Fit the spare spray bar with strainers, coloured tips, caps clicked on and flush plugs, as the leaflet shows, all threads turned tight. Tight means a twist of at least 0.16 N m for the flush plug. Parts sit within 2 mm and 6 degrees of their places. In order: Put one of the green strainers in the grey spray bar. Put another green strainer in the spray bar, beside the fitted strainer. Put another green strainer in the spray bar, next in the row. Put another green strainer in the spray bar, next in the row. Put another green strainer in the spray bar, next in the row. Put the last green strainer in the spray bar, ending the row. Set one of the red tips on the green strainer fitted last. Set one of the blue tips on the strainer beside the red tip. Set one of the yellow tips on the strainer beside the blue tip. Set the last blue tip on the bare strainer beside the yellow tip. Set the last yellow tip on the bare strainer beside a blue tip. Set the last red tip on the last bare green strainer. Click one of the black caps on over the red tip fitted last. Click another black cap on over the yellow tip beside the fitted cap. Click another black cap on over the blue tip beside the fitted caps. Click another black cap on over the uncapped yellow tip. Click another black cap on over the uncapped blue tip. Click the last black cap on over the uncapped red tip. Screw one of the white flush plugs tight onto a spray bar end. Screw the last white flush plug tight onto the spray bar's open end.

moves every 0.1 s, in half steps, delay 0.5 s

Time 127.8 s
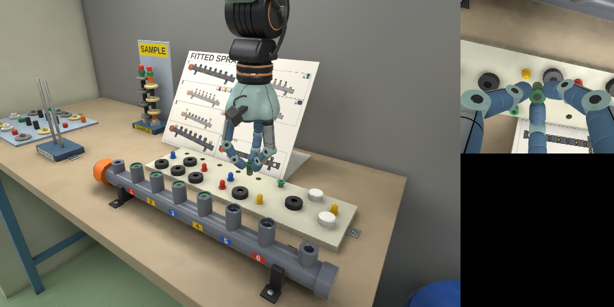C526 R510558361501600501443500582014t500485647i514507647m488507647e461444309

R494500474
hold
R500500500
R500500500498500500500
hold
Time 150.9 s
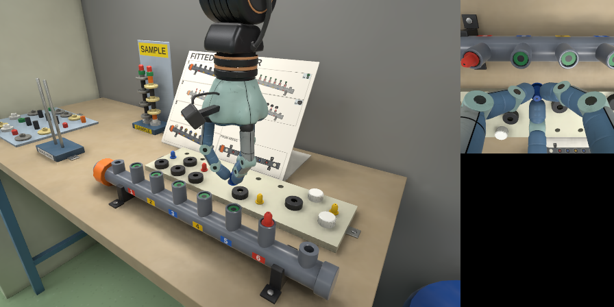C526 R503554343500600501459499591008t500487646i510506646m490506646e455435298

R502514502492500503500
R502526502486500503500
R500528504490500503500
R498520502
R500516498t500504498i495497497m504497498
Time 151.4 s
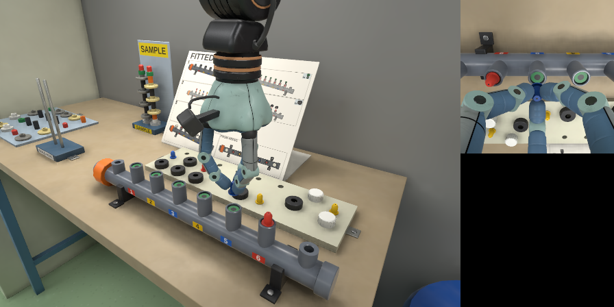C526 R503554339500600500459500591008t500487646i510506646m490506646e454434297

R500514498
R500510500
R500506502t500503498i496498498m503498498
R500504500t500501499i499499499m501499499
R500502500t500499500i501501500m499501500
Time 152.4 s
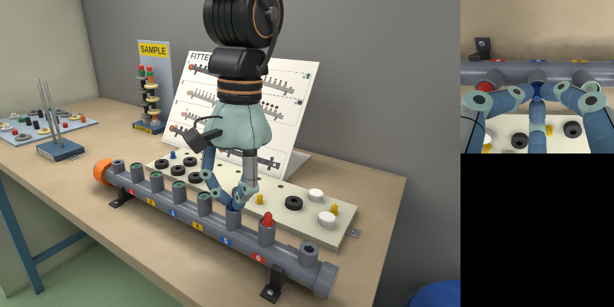C526 R503562339498600494459505591009t500487646i511506646m490506647e459438302

hold
hold
R500480500
R506462503
R536472515502500500500
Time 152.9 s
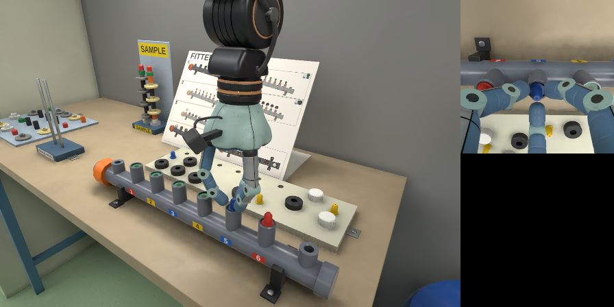C526 R503562339498600494459505591019t500482646i515508646m485509646e459438302

R565496526502500500500i501501500
R584516534502500500500
R590528536504500498500
R588532536504500498500
R586532536t500499500m499501500
R588534536504500498500
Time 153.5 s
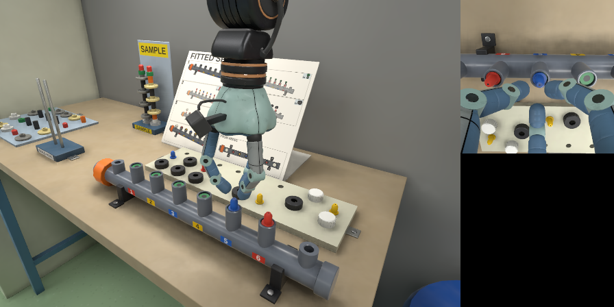C526 R508557341498600494459504591020t500482646i515509646m485509647e461439302

R588534536
R584534534504500498500
R575530531506500497500
R559522525
R542516516504500496500
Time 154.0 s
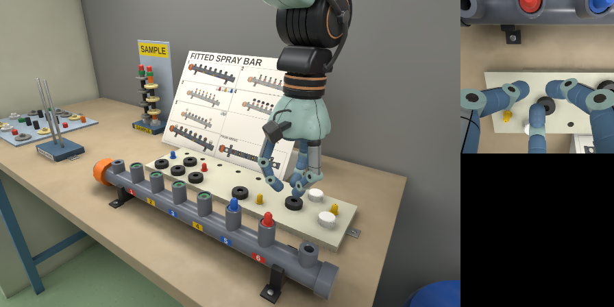C526 R532564351498600496459503591021t500482646i516509646m484509647e477456310

R521508508
R506502503
hold
hold
R502518500
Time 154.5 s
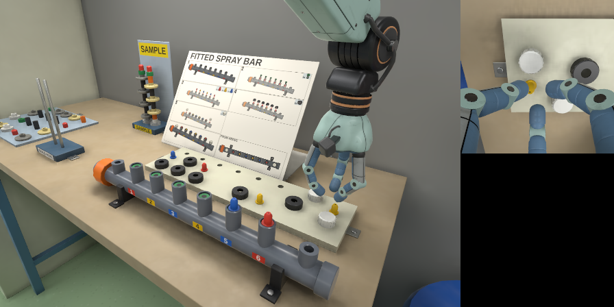C526 R551571359499600499459500591022t500481646i516509646m484510647e488473315

R502534500
R502538500
R500530500
R500516500
hold
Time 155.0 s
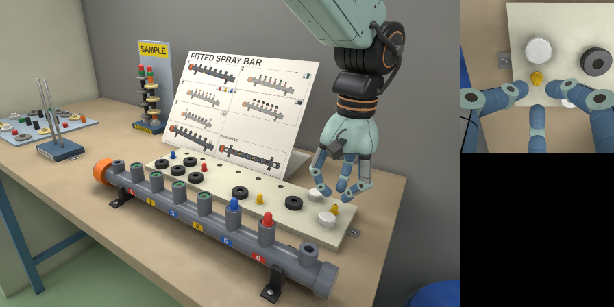C526 R553573359500600500459500591022t500481646i516509646m484510647e488474315

R500500500
Rt500504500i496498500m504497500
hold
Rt500504500i496498500m504497500
Rt500504500i496497500m505497500
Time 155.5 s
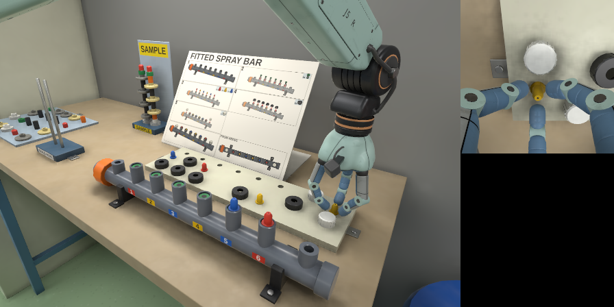C526 R553579359500600500459500591022t500481646i516509646m484510647e490477316

Rt500504500i496497500m505498500
Rt500504500i496497500m505498500
Rt500501500i498499499m503499499
Rt500503498i494497496m506496496
hold
Ri495497497
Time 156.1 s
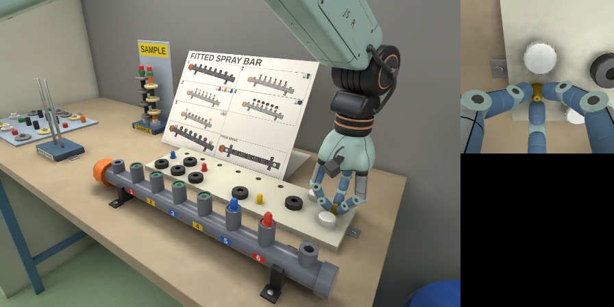C526 R553579359500600500459500591010t500487646i511506647m489506647e490477316

Rm505498497
hold
hold
R500484500
R494466499
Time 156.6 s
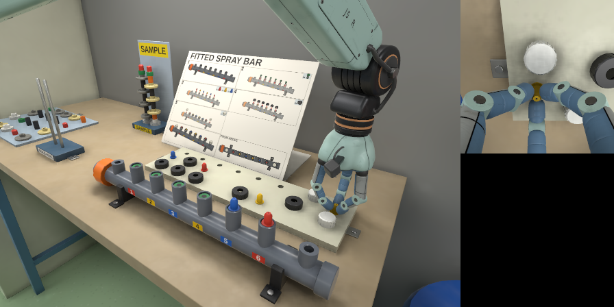C526 R553579359500600500459500591008t500487646i510506646m490505647e490477316

R469458493
R441456489
R420458485
R410462482
R408466482
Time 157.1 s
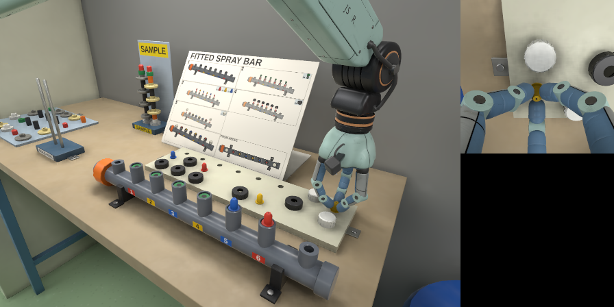C526 R553576359500600500459500591008t500487646i510506646m490505646e489475315

R406466483
R406466483
R406466483
R406468483
R408470484
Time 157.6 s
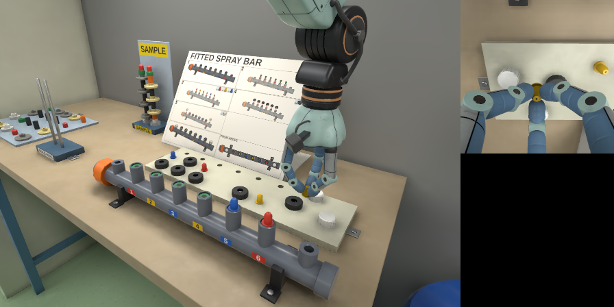C526 R532565355501600500459500591008t500487646i510506646m490505646e475454311

R410474484
R418482485
R435492488
R455498490
R475500494t500504498m504497498
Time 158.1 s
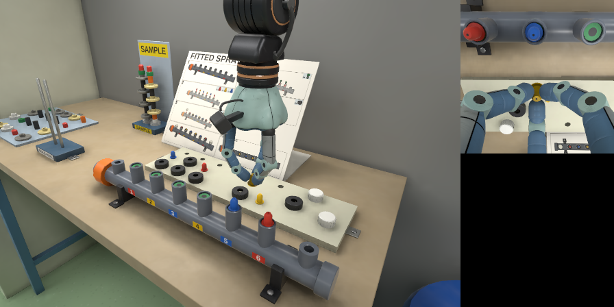C526 R506557350501600500459500591008t500487646i510506646m490505646e458439303

hold
hold
hold
R500512504494500501500
R500524504490500501500
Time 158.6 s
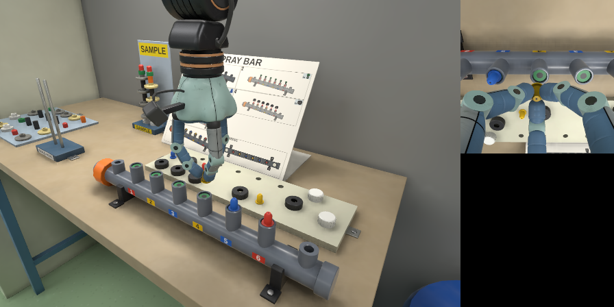C526 R491554347501600500459500591008t500487646i510506646m490505646e449433299

R500528504492500501500
R500522502
R500516500
R500514498
R500510500
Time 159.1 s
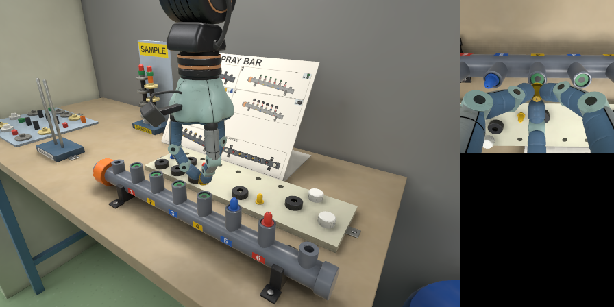C526 R491557348500600496459503591008t500487646i510506646m490505647e451435301

R500508500t500503498i497498498m504498498
Rt500501500i499499500m501499500
Rt500499500i501501500m499501500
Rt500497500i503502500m497502500
Rt500496500i503502500m496502500
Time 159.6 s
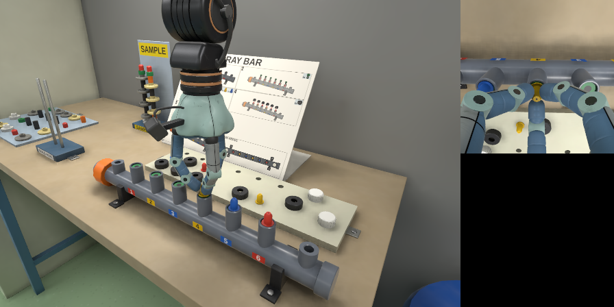C526 R491561348500600495459505591008t500487646i510506646m490505647e453437304

hold
Ri503501500m497502500
Ri502501500
hold
hold
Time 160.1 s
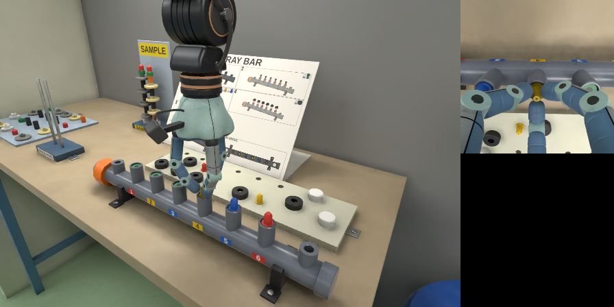C526 R491562348500600495459505591014t500484646i513507646m487507647e453437304

R500478502t500499500
R497460508
R487460533
R476470564500500500500
R468488587502500500500
R466506593i501501500m500501500
